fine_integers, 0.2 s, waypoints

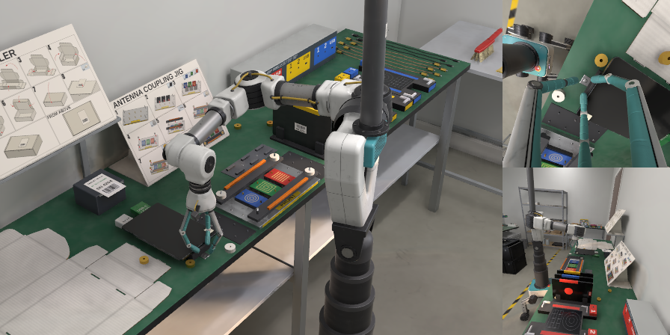R 415 93 25, -1 0 -100, 97 -25 -1, 32, tips 0 -25 200, 20 6 199, -21 6 199. Base. Camera -357 1533 1368, 33 -77 -55, -92 -39 0
41495,9303,2517,-24761,-19161,113,3241,0,-2457,19986,2028,606,19851,-2131,574,19853,0,0,0

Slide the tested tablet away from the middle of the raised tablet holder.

40748,9483,2529,-24875,-19169,-19,4846,0,-2451,19989,2328,2606,20151,-2231,2474,20053,7,9,1
